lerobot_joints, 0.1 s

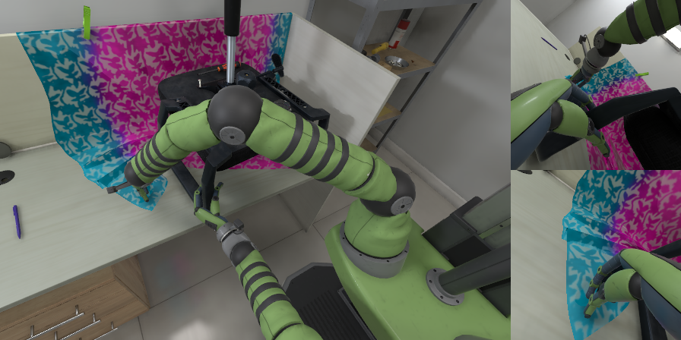R joints 19 51 -31 83 -52 25 99, 575 -713 25, 0 3 -100, 3 -100 -3, 13, tips 15 25 147, 24 51 144, 6 55 144. L joints -28 103 41 69 -48 -35 62, 372 -569 139, -45 -89 0, -89 45 0, 21, tips 14 -13 148, 22 -54 143, 5 -44 141. Torso joints 471. Camera 537 -124 785, -39 -52 -76, -87 49 11
{"right_j1.pos": 18.6, "right_j2.pos": 50.9, "right_j3.pos": -31.2, "right_j4.pos": 82.6, "right_j5.pos": -52.2, "right_j6.pos": 25.4, "right_j7.pos": 99.2, "right_grip.pos": 11, "right_thumb_x.pos": 15.4, "right_thumb_y.pos": 24.8, "right_thumb_z.pos": 146.6, "right_index_x.pos": 23.7, "right_index_y.pos": 50.7, "right_index_z.pos": 144.2, "right_middle_x.pos": 6.0, "right_middle_y.pos": 55.3, "right_middle_z.pos": 143.6, "left_j1.pos": -27.9, "left_j2.pos": 102.9, "left_j3.pos": 40.6, "left_j4.pos": 69.4, "left_j5.pos": -48.2, "left_j6.pos": -35.2, "left_j7.pos": 62.1, "left_grip.pos": 18, "left_thumb_x.pos": 14.0, "left_thumb_y.pos": -12.7, "left_thumb_z.pos": 147.7, "left_index_x.pos": 21.6, "left_index_y.pos": -53.6, "left_index_z.pos": 142.7, "left_middle_x.pos": 5.5, "left_middle_y.pos": -43.5, "left_middle_z.pos": 141.4, "t1.pos": 470.7}

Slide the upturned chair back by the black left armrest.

{"right_j1.pos": 18.6, "right_j2.pos": 50.9, "right_j3.pos": -31.2, "right_j4.pos": 82.6, "right_j5.pos": -52.2, "right_j6.pos": 25.4, "right_j7.pos": 99.2, "right_grip.pos": 3, "right_thumb_x.pos": 14.4, "right_thumb_y.pos": 29.8, "right_thumb_z.pos": 146.6, "right_index_x.pos": 22.7, "right_index_y.pos": 44.7, "right_index_z.pos": 144.2, "right_middle_x.pos": 6.0, "right_middle_y.pos": 50.3, "right_middle_z.pos": 143.6, "left_j1.pos": -27.9, "left_j2.pos": 103.2, "left_j3.pos": 40.8, "left_j4.pos": 68.5, "left_j5.pos": -49.6, "left_j6.pos": -34.7, "left_j7.pos": 63.3, "left_grip.pos": 5, "left_thumb_x.pos": 15.1, "left_thumb_y.pos": -40.3, "left_thumb_z.pos": 147.0, "left_index_x.pos": 19.5, "left_index_y.pos": -37.3, "left_index_z.pos": 136.5, "left_middle_x.pos": 5.4, "left_middle_y.pos": -40.9, "left_middle_z.pos": 140.2, "t1.pos": 470.6}
